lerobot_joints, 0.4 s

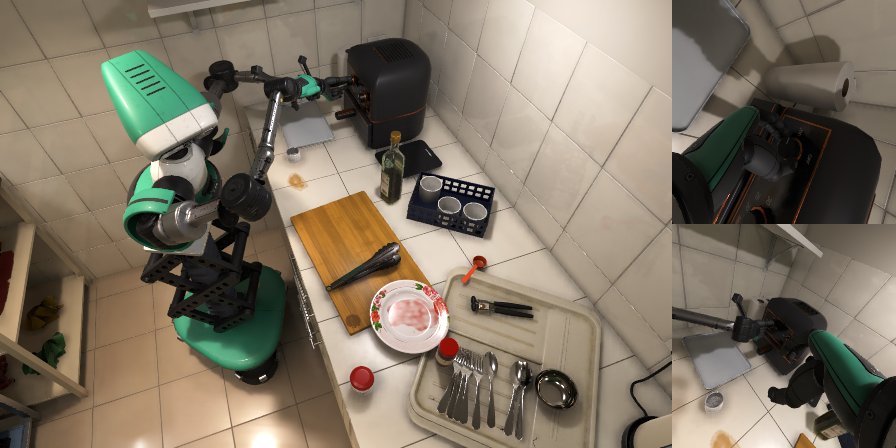R joints 123 8 -78 87 97 -52 40, 406 236 343, -5 38 -92, 59 75 28, 54, tips 15 12 124, 24 81 125, 6 82 126, -10 40 66, -22 39 59. L joints 112 91 -101 113 33 -72 -148, 540 559 203, 93 36 0, 22 -56 80, 32, tips 15 -21 124, 24 -68 125, 6 -68 125, -10 -43 56, -22 -42 51. Torso joints 242. Base. Camera 572 -916 1123, -5 63 -77, 100 3 -4
{"right_j1.pos": 122.6, "right_j2.pos": 8.4, "right_j3.pos": -78.4, "right_j4.pos": 86.9, "right_j5.pos": 97.2, "right_j6.pos": -52.4, "right_j7.pos": 39.8, "right_grip.pos": 56, "right_thumb_x.pos": 15.1, "right_thumb_y.pos": 12.4, "right_thumb_z.pos": 124.5, "right_index_x.pos": 23.5, "right_index_y.pos": 81.3, "right_index_z.pos": 125.3, "right_middle_x.pos": 5.9, "right_middle_y.pos": 81.7, "right_middle_z.pos": 125.5, "right_ring_x.pos": -9.8, "right_ring_y.pos": 40.1, "right_ring_z.pos": 65.8, "right_little_x.pos": -21.6, "right_little_y.pos": 39.5, "right_little_z.pos": 59.3, "left_j1.pos": 111.6, "left_j2.pos": 91.1, "left_j3.pos": -101.0, "left_j4.pos": 113.0, "left_j5.pos": 32.6, "left_j6.pos": -72.2, "left_j7.pos": -147.5, "left_grip.pos": 33, "left_thumb_x.pos": 14.8, "left_thumb_y.pos": -21.5, "left_thumb_z.pos": 124.3, "left_index_x.pos": 24.1, "left_index_y.pos": -68.2, "left_index_z.pos": 125.4, "left_middle_x.pos": 6.2, "left_middle_y.pos": -68.2, "left_middle_z.pos": 125.1, "left_ring_x.pos": -10.4, "left_ring_y.pos": -43.1, "left_ring_z.pos": 55.7, "left_little_x.pos": -22.0, "left_little_y.pos": -41.5, "left_little_z.pos": 50.9, "t1.pos": 241.6, "forward.pos": 0.0, "left.pos": 0.0, "turn_left.pos": 0.0}

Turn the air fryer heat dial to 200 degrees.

{"right_j1.pos": 122.6, "right_j2.pos": 8.3, "right_j3.pos": -78.4, "right_j4.pos": 86.9, "right_j5.pos": 97.2, "right_j6.pos": -52.4, "right_j7.pos": 39.8, "right_grip.pos": 56, "right_thumb_x.pos": 15.2, "right_thumb_y.pos": 12.1, "right_thumb_z.pos": 124.5, "right_index_x.pos": 23.5, "right_index_y.pos": 81.4, "right_index_z.pos": 125.3, "right_middle_x.pos": 5.8, "right_middle_y.pos": 81.7, "right_middle_z.pos": 125.5, "right_ring_x.pos": -9.9, "right_ring_y.pos": 40.0, "right_ring_z.pos": 65.5, "right_little_x.pos": -21.3, "right_little_y.pos": 39.4, "right_little_z.pos": 58.7, "left_j1.pos": 111.8, "left_j2.pos": 91.3, "left_j3.pos": -101.2, "left_j4.pos": 112.9, "left_j5.pos": 32.8, "left_j6.pos": -71.9, "left_j7.pos": -147.6, "left_grip.pos": 53, "left_thumb_x.pos": 15.8, "left_thumb_y.pos": -10.8, "left_thumb_z.pos": 124.3, "left_index_x.pos": 24.1, "left_index_y.pos": -80.8, "left_index_z.pos": 125.4, "left_middle_x.pos": 6.2, "left_middle_y.pos": -80.1, "left_middle_z.pos": 125.1, "left_ring_x.pos": -10.4, "left_ring_y.pos": -41.6, "left_ring_z.pos": 59.2, "left_little_x.pos": -22.0, "left_little_y.pos": -40.5, "left_little_z.pos": 53.9, "t1.pos": 241.6, "forward.pos": 0.0, "left.pos": 0.0, "turn_left.pos": 0.0}
